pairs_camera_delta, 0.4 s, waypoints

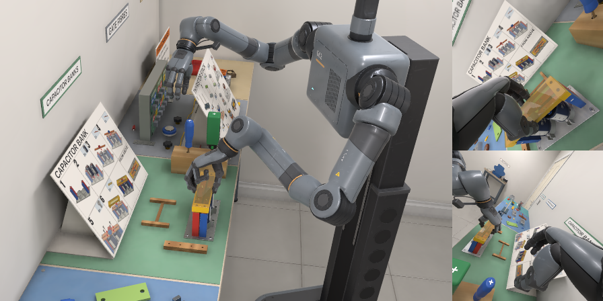R -149 -186 1732, -12 93 34, -32 28 -90, 59, tips 17 9 124, 27 84 125, 6 84 125, -13 40 66. L -65 111 1611, -8 95 29, 99 10 -5, 41, tips 16 -17 123, 26 -75 125, 6 -75 125, -14 -43 57. Base. Camera 1056, 6 -85 -52

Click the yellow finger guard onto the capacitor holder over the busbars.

R: position x=+1 y=+0 z=+0 grip=+1 thumb thumb_x=+0 thumb_y=-1 thumb_z=+0 index index_x=+0 index_y=+0 index_z=+0 middle middle_x=+0 middle_y=+0 middle_z=+0 ring ring_x=+0 ring_y=+0 ring_z=+0 | L: position x=+1 y=-2 z=+0 rotation rx=+0.0 ry=+0.1 rz=+0.1 grip=+6 thumb thumb_x=+0 thumb_y=+4 thumb_z=+0 index index_x=+0 index_y=-4 index_z=+0 middle middle_x=+0 middle_y=-3 middle_z=+0 ring ring_x=+0 ring_y=+0 ring_z=+0 | base forward=+0 left=+0 turn_left=+0.0
